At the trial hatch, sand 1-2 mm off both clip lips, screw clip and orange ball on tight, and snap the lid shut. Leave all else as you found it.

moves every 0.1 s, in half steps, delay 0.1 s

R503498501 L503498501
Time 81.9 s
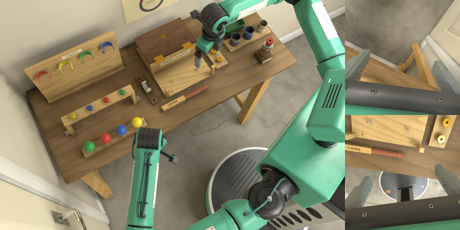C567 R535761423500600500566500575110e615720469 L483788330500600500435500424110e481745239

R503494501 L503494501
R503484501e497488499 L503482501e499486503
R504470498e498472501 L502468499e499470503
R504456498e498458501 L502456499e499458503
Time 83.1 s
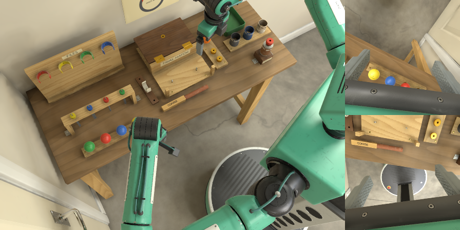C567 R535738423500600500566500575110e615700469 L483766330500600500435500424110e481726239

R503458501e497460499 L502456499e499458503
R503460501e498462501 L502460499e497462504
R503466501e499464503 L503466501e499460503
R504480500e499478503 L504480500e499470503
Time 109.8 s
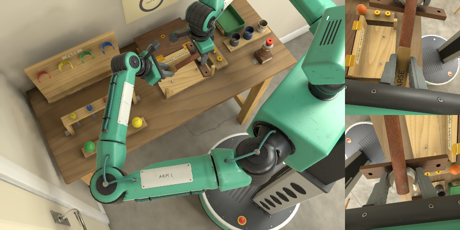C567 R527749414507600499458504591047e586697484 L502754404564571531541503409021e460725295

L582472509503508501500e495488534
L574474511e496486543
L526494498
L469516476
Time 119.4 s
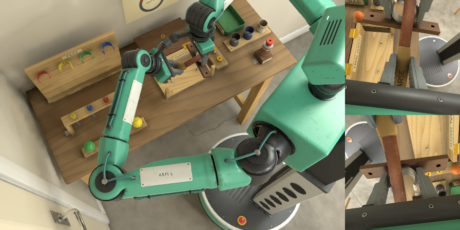C567 R527749414508600499458504591047e586697484 L510751404563571531541504409021e459723297

L524494499
L467514472
L433528459
L437526463
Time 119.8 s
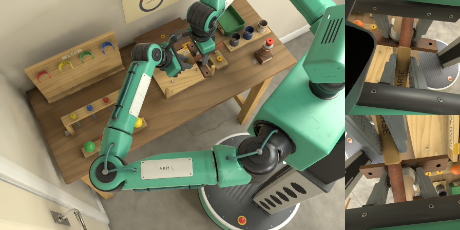C567 R528749414507600499458504591047e585697484 L514749407563571531540505408021e459723300

L491506487
L550484510
L583472524e494482557
L577474522e495486555
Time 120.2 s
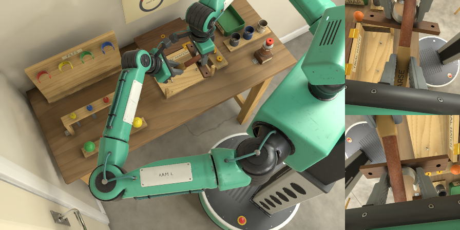C567 R527749414508600499458504591047e586697484 L510751404563571531541504409021e459724297

L526492498
L468514474
L434526460
L435526462
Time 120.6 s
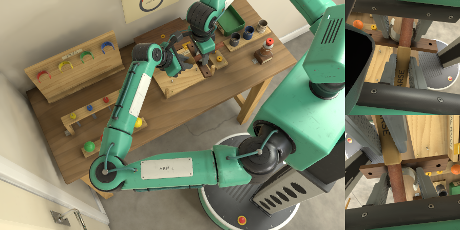C567 R528749414507600499458504591047e585697484 L514749407563571531540505409021e459722300

L490506485
L550486510
L583472524
L577474521e496484556
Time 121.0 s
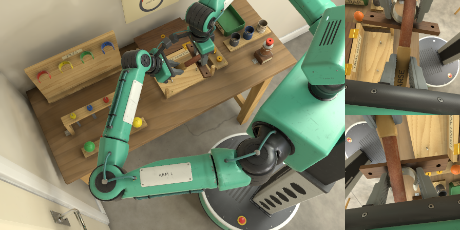C567 R527749414508600499458504591047e586697484 L510751404563571531541504409021e459724297

L524494499
L467514477
L427526478
L418526491
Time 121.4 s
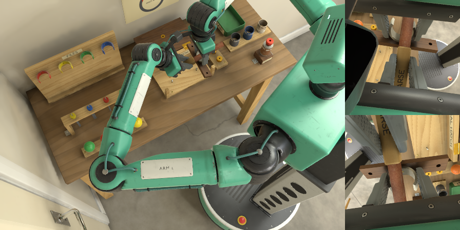C567 R528749414507600499458504591047e585697484 L514749407563571531540505408021e459722300

L446516501
L481506503
hold
hold
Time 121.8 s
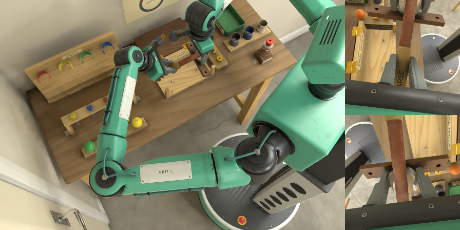C567 R527749415507600499458504591047e586697484 L502753406564571528536504407021e459725298

hold
hold
L541488496
L580476494501502502500
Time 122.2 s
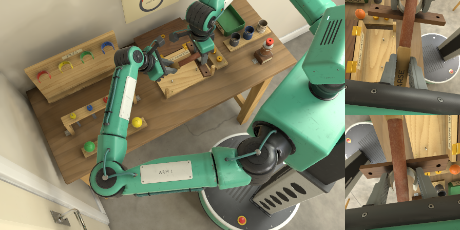C567 R527749415507600499458504591047e586697484 L502753405564572528537504407021e459724298

L593468505
L581472512
L524494499501510497500
L470516477e502510478
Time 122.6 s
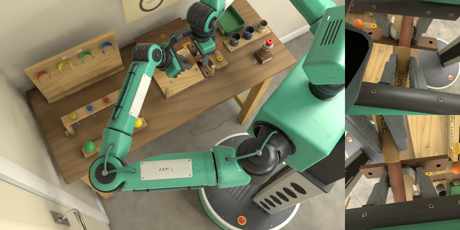C567 R528749413508600499458504591047e586697484 L517748407561572531540506409021e459722302

L433528463
L436524464
L492504484
L549484508
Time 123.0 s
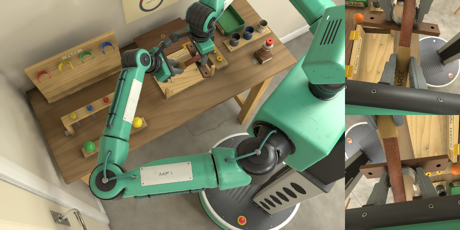C567 R527749414507600499458504591047e585697484 L506752403564571531539505408021e460724295

L582472522
L577476522
L524494499
L468514474
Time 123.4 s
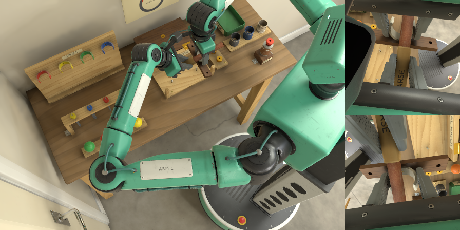C567 R528749414508600499458504591047e586697484 L517748408562572531540505408021e459722302

L434526460e504510461
L436524464
L491506487
L550486510
